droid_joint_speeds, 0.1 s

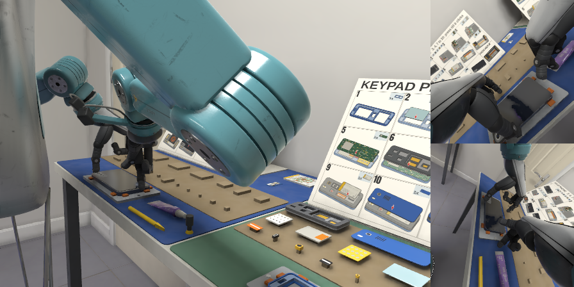R joints 45 30 -80 123 -155 66 -148, 322 2 42, 0 0 -100, 56 83 0, 0, tips 51 87 90, 15 61 128, 6 43 74. L joints 8 34 -44 136 -2 -89 52, 338 149 47, -2 0 -100, -100 5 2, 57, tips 15 2 124, 15 -95 125, 6 -43 74. Torso joints 336. Base. Camera 34 -585 252, 62 77 -19, 78 -62 4

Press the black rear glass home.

[0.17, -0.68, -0.08, -0.52, 0.07, 0.10, -0.04, 1.00, 0.000, 0.000, 0.000, 0.000, 0.000, 0.000, 0.000, 0.000, 0.000, -0.11, 0.68, 0.25, 0.11, 0.65, 0.68, -0.34, 0.40, 0.000, 0.000, 0.000, 0.000, 0.000, 0.000, 0.000, 0.000, 0.000, 0.000, 0.000, 0.000, 0.00]
